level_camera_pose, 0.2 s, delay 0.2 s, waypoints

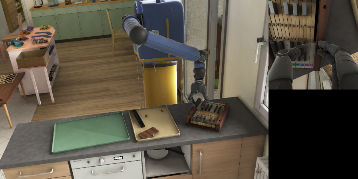R 368 1051 1754, -1 100 1, -88 -1 48, 30, tips 0 -27 177, 15 24 176, -15 25 176. Base. Camera 1131, -4 45 89, 100 8 0
R592763688499600501412499548030t500500500i500500500m500500500 B500500500

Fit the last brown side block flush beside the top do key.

R592766688500600500412500548035t500501499i500505504m500503504
